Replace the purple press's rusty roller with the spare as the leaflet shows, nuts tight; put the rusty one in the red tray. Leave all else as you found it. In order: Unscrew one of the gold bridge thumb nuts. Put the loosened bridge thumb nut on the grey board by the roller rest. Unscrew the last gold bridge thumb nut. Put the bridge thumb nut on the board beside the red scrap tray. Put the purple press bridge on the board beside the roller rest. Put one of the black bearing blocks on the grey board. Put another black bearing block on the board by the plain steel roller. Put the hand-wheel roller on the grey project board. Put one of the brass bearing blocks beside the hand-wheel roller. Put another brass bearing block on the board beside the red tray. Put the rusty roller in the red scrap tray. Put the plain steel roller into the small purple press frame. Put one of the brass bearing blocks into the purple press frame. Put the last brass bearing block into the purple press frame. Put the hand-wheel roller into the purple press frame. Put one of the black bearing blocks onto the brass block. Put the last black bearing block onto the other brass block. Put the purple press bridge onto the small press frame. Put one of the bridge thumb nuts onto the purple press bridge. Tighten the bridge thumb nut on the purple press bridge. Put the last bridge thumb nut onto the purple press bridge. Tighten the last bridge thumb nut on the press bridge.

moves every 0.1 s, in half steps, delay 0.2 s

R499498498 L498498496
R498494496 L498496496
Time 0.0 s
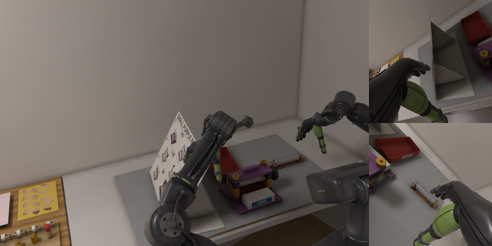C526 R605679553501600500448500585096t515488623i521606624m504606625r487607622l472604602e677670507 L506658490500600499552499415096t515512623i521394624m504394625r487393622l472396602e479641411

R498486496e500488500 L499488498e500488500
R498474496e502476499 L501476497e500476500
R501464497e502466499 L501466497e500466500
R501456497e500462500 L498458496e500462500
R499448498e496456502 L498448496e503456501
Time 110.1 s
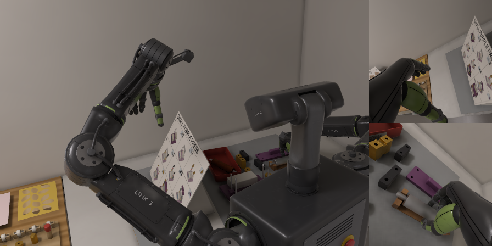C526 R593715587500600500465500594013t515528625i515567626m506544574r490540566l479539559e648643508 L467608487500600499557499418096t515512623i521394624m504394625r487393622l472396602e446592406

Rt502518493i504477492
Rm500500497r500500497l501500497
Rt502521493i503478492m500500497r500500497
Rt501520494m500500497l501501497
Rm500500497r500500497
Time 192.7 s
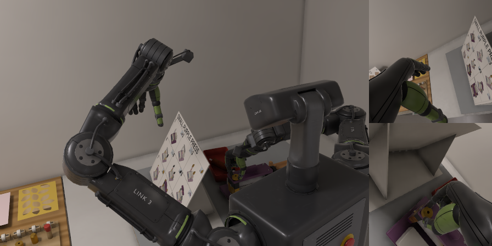C526 R532691528500600500435500576009t513530624i517564625m506544563r490542556l478542551e624642523 L467608487500600499557499418096t515512623i521394624m504394625r487393622l472396602e445591406

R501494497t500496500i500504500r500499500
Rt501493500i500506500m500500502r500500501l500499501
Rt502493500i499507500m500499506r500498503l500500503
Rt502496500i499504500r500499506l500499503
Rm500500506l501497504
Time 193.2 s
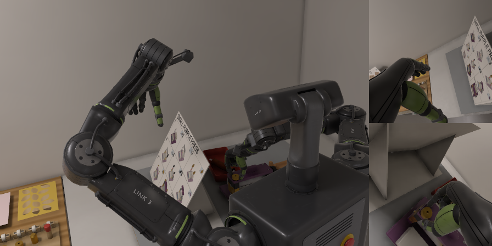C526 R532690528500600500436500577017t513524624i517569625m506544564r490542557l478541552e624642523 L467608487500600499557499418096t515512623i521394624m504394625r487393622l472396602e445591406

R499494498i499500500m500500506r500500503l501498504
R499474498r500500502l500500503
R502454499m500500503r500500504l500500504
R513456509500502500500t500506499i500495499r500500503l501500502
R528470527500506500500t501502500i500497500m500500501l501500502
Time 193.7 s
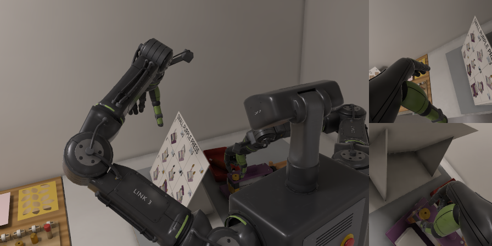C526 R532686528500600500436500577021t515522624i515573625m506543573r490540563l478539557e624641523 L467608487500600499557499418096t515512623i521394624m504394625r487393622l472396602e445591406

R549484548500512500500t501506499i501494499m500500499l501500500
R566494566500518500500t500498501i500502501m500500501
R574498574500520500500t500506499i500494499m500500499r500500499l500500499
R574498574500520500500t499498500i499501500m500500501r500500501l500500501
R574498574502520499500t500498500l500500501
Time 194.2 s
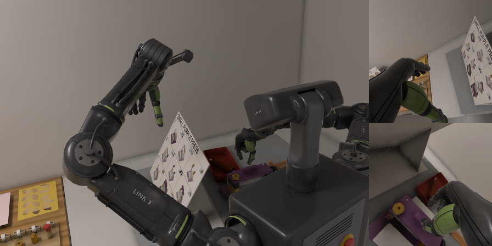C526 R544681541500600500444500583016t515525624i516569625m506543574r490540566l479539559e634639518 L467608487500600499557499418096t515512623i521394624m504394625r487393622l472396602e445591406

R571500573502520499500t500496501r500500501
R563508563500518500500i500502501
R552524551500514500500
R539554537502510499500
R529582529502508499500
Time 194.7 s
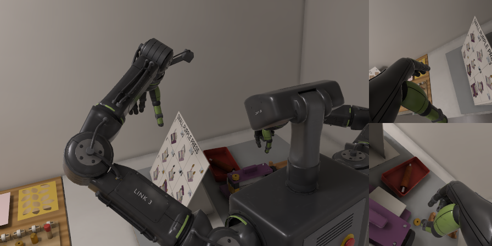C526 R564683560500600499460500592018t515524624i515570625m506543574r490540566l479539560e645640511 L467608487500600499557499418096t515512623i521394624m504394625r487393622l472396602e445591406

R520598519500506500500e500514500
R512596512500504500500e494510505
R504580503e492512506
R501558497
R500530496
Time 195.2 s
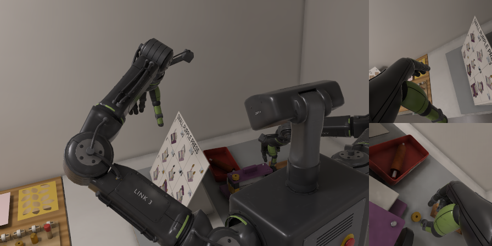C526 R570707567500600499465501594018t515524624i515570626m506543574r490540566l479539560e647643510 L467608487500600499557499418096t515512623i521394624m504394625r487393622l472396602e445591406

hold
hold
hold
R500512496
R498526492t500506500i500494500
R497524493t500511500
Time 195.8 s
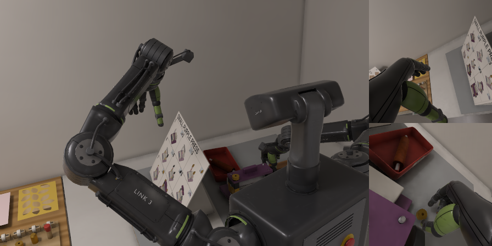C526 R570713566500600500465500594018t515524624i515570626m506543574r490540566l479539560e646645510 L467608487500600499557499418096t515512623i521394624m504394625r487393622l472396602e445591406

R498512496t500505500i500493500
Ri500493500
Rt500503499i500494498r500500499l500500499
Rt501508498i501490497m500500497r500500497l500500498
Rt501513496i502489496l501500497
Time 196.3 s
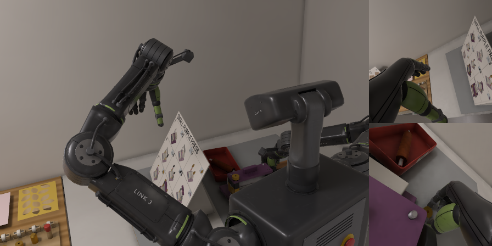C526 R570718566500600500465500594010t515529625i515565626m506543574r490540566l479539560e645646511 L467608487500600499557499418096t515512623i521394624m504394625r487393622l472396602e445591406

Rm500500497r500500497
Rt501513497i502488497m500500497r500500497l501501497
Rt501512497m500500497r500500497
R499494498m500500497r500500497l500500498
R499490498i502488496m500500497r500500497l500500498
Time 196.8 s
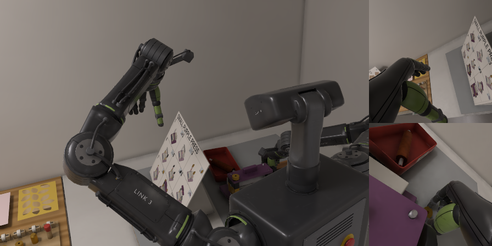C526 R570718566500600500465500594009t515530624i515564626m507544571r490540562l479539557e645646511 L467608487500600499557499418096t515512623i521394624m504394625r487393622l472396602e445591406

R499486498
R499478498m500500497r500501497l500501498
R501450497
R500422496m500500497l500501498
R494408487502492499500
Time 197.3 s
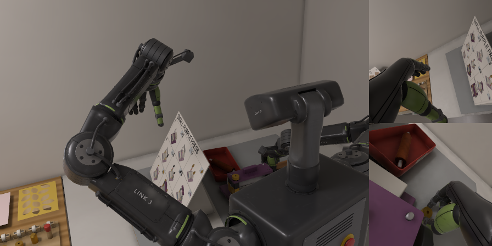C526 R570715566500600500465500594009t515529624i516564625m507544566r491540559l479540553e645646510 L467608487500600499557499418096t515512623i521394624m504394625r487393622l472396602e445591406

R490402478502484499500m500501498r499501499
R486406471500476500500
R481416465500470500500
R479434459500466500500r500502499l500501499
R478452457500466500500
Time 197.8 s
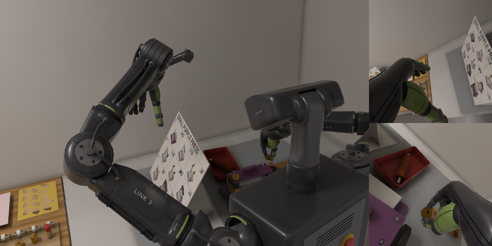C526 R568692562500600501455500589009t515529624i516563625m507545563r490542557l479541552e649641508 L467608487500600499557499418096t515512623i521394624m504394625r487393622l472396602e445591406

R478470457500466500500
R480484461500466500500
R485500467498472501500
R489514476498482501500
R493530486500490500500
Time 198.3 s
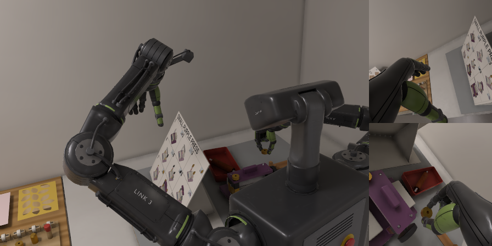C526 R562681552500600501429499570009t515529624i516563625m507545563r490543556l478542551e650639506 L467608487500600499557499418096t515512623i521394624m504394625r487393622l472396602e445591406

R497538493
R500524496
R500506496
hold
hold
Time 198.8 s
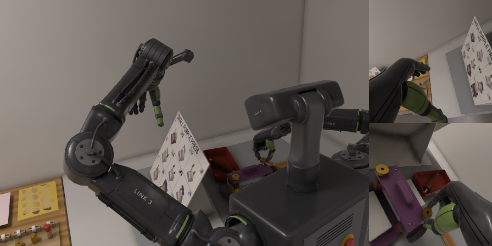C526 R561688549500600500423500564009t515529624i516563625m507545563r490543556l478542551e651640506 L467608487500600499557499418096t515512623i521394624m504394625r487393622l472396602e445591406

hold
R499498498
R500502496
R500504496
R501504497
R499504498
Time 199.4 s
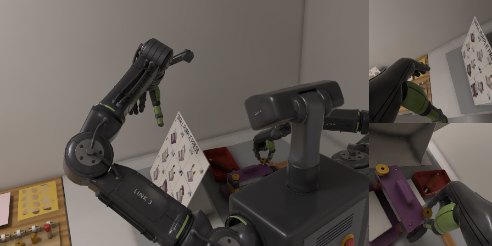C526 R561689548500600500423500564009t515529624i516563625m507545563r490543556l478542551e651641506 L467608487500600499557499418096t515512623i521394624m504394625r487393622l472396602e445591406

R498504496
R499496498
R498496496
R498498496
hold
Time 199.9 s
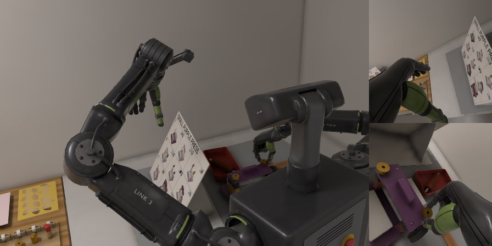C526 R561690548500600500423500564009t515529624i516563625m507545563r490543556l478542551e651641506 L467608487500600499557499418096t515512623i521394624m504394625r487393622l472396602e445591406

hold
hold
R500498496499536498500t503513497i501489497
R500498496499572498500
R499498498500586500500
R499498498500590500500
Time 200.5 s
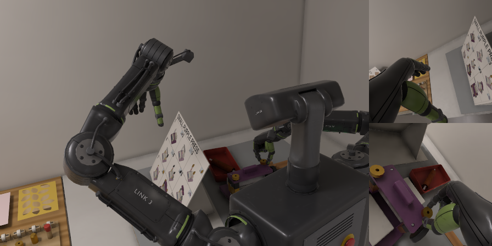C526 R561690548501600500436501577009t515530624i515564625m507545563r490543556l478542551e650641506 L467608487500600499557499418096t515512623i521394624m504394625r487393622l472396602e445591406

R499500498500592500500
R497500499502592499500
R497496499502562499500
R499492498
R499492498499506498500
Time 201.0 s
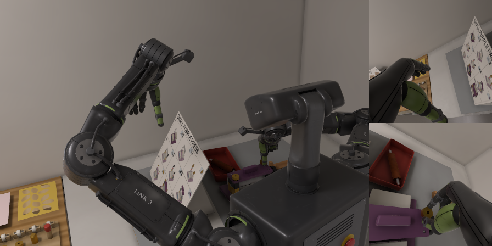C526 R561690548500600500512500599009t515529625i515563625m507545563r490543556l478542551e636643517 L467608487500600499557499418096t515512623i521394624m504394625r487393622l472396602e445591406

R499494498
hold
hold
R499498498t502511497i501491498
R499500498t501505499i501496499
Rt500499500i500501500
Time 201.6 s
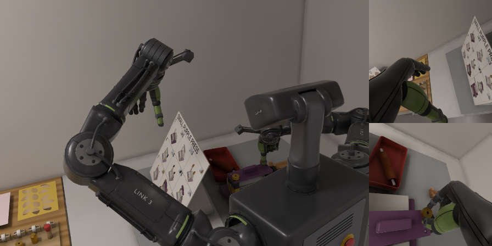C526 R561689548500600500517500599010t515529625i515563625m507545563r490543556l478542551e633643519 L467608487500600499557499418096t515512623i521394624m504394625r487393622l472396602e446591406

R499498498500498500500t500497500i500503500
R499498498500484500500t501495500i500505500
R499496498500472500500t501490500i500510500m500499504r500498504l500499503
R500496496500466500500t501492500i500508500m500498507
R502496495501466502500t500496500m500499509r500498507l501498506
R500496496501466502500r500500504l500499503
